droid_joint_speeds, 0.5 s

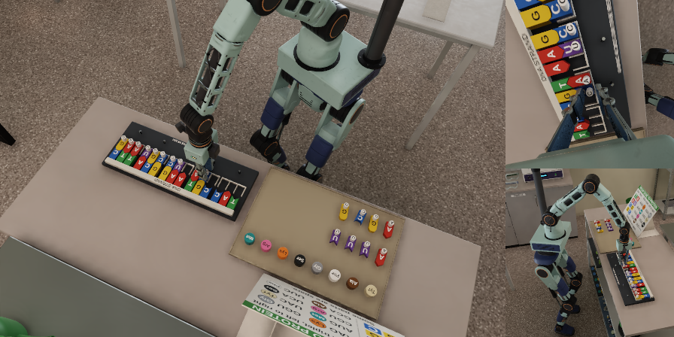R joints 1 44 -1 106 1 30 66, 508 -18 57, 0 0 -100, -93 -36 0, 28. Torso joints 414. Base. Camera 857 513 1188, -36 -33 -87, -71 71 2

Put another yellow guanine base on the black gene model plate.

[-0.08, -0.16, 0.03, 0.11, -0.04, 0.04, 0.13, 0.80, 0.000, 0.000, 0.000, 0.000]
